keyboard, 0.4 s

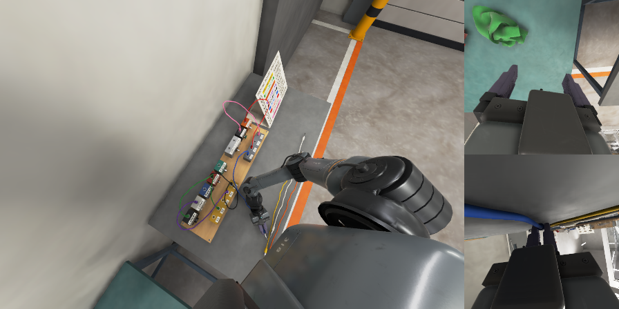R 176 957 -80, 29 57 -77, 93 0 36, 12. L -448 753 -495, 0 100 0, 71 0 71, 94. Base. Head -45 68. Camera 976, 0 93 37, 100 0 0

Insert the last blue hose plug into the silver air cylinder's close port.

R> a1 r47 w1 i2 e1 j4 x12
